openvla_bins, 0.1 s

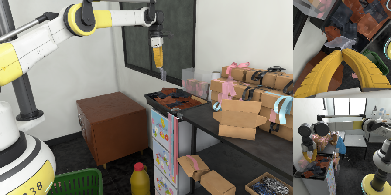R 73 -173 1097, 12 91 41, -25 42 -87, 0. Camera 606, -5 -94 -33

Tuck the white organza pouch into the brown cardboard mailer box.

128 128 128 128 128 128 0
